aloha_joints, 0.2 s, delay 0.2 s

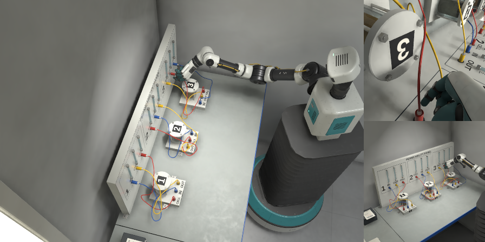R joints 42 35 74 51 -61 -111, 676 -495 189, 77 -45 -46, 35 89 -29, 17, tips 17 25 124, 16 70 125, 7 43 68, -10 43 59, -22 40 54. Torso joints 312. Base. Camera 801 815 1762, -6 -53 -85, -99 14 -1
[0.725, 0.608, 1.284, 0.883, -1.056, -1.930, 0.17, 0.017, 0.025, 0.124, 0.016, 0.070, 0.125, 0.007, 0.043, 0.068, -0.010, 0.043, 0.059, -0.022, 0.040, 0.054, 0.312, 0.000, 0.000, 0.000]

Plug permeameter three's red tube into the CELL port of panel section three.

[0.627, 0.648, 1.363, 0.971, -0.948, -1.990, 0.16, 0.016, 0.025, 0.124, 0.015, 0.068, 0.125, 0.007, 0.043, 0.074, -0.010, 0.041, 0.065, -0.021, 0.039, 0.058, 0.312, 0.000, 0.000, 0.000]
